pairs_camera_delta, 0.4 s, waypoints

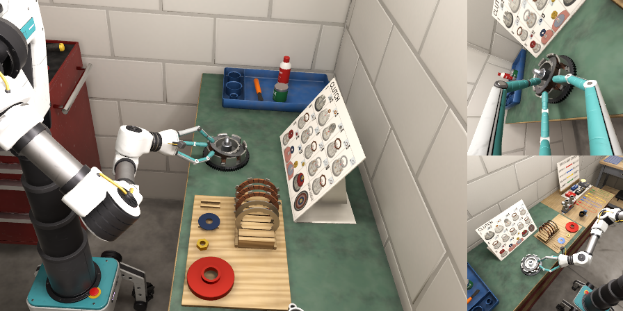R -82 -34 1437, 74 4 68, -42 81 41, 31, tips 0 -18 199, 23 12 200, -20 11 199. Base. Camera 977, 7 -76 -64

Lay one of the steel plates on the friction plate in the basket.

position x=-2 y=-8 z=-8 rotation rx=-3.3 ry=-3.6 rz=+3.9 grip=-7 thumb thumb_x=+0 thumb_y=-1 thumb_z=+0 index index_x=-6 index_y=-3 index_z=+0 middle middle_x=+4 middle_y=-2 middle_z=+0 | base forward=+0 left=+0 turn_left=+0.0
